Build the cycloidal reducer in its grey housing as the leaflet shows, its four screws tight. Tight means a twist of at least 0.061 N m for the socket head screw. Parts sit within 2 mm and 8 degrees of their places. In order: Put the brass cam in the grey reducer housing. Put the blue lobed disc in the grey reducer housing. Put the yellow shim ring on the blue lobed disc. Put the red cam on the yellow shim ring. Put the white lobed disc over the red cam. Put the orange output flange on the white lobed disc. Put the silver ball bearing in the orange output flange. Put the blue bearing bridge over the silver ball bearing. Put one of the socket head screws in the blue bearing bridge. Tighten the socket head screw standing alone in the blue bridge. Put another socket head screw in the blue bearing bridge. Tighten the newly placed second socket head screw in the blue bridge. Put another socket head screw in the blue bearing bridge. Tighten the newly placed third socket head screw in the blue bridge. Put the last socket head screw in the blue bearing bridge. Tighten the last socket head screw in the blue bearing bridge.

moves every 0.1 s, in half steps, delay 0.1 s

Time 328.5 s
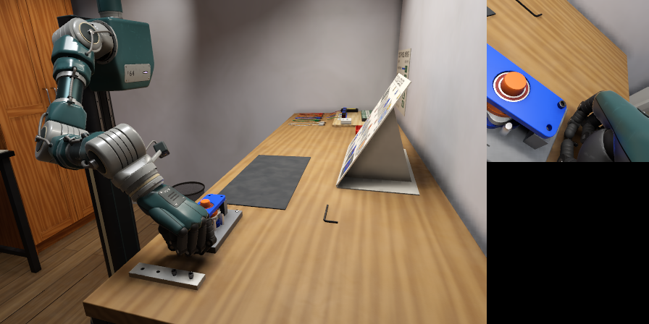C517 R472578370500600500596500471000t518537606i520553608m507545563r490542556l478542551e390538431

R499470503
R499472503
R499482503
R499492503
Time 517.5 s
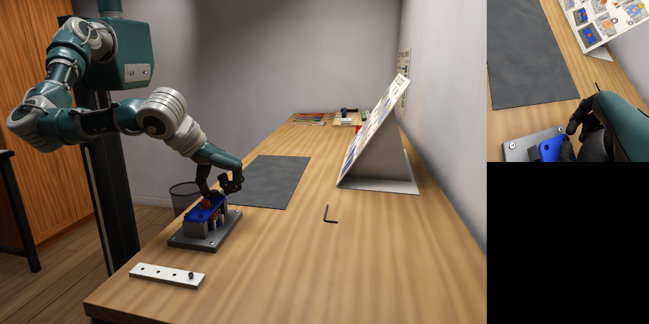C517 R485566403500600500590500543003t517534605i520559607m506544569r490541562l479541555e388523419

Rt493502500i506496500
Rt497503500i501495499
Rt502505499i497494498
Rt505507499i495493498
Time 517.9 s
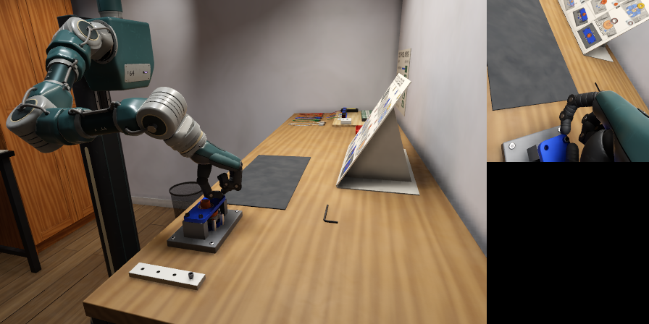C517 R485566403500600500590500543000t510536605i526554607m506544569r490541562l479541555e389523419

Rt506505499
hold
hold
Rt505504498i498495497
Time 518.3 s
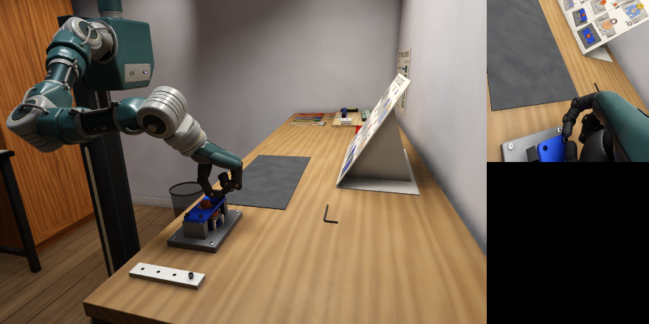C517 R485566403500600500590500543000t512538606i523553608m506544569r490541562l479541555e389523419

Rt506504497
Ri498495497
Rt506505497i498495497
hold
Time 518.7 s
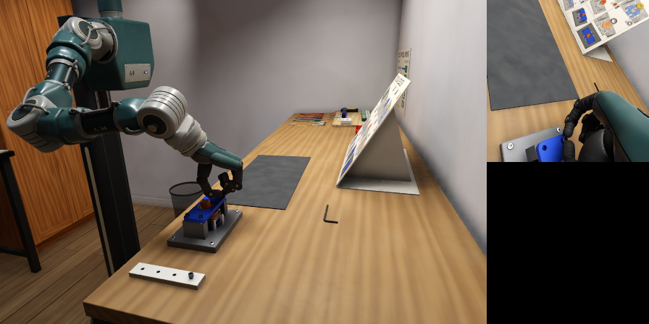C517 R485566403500600500590500543000t516536606i521554608m506544569r490541562l479541555e389523419

hold
Rt502499500i499501499
Rt502498499i499504499
Rt501497500i499505500
